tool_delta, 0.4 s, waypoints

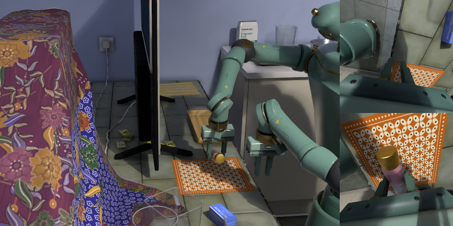R 166 708 1429, -1 99 12, -99 0 -11, 39. L 296 673 1245, -1 100 10, -100 -1 -10, 23. Base. Camera 776, 0 35 94, 100 0 0

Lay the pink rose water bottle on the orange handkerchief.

R525505522500470500489 L500500500500500500500 B500500500
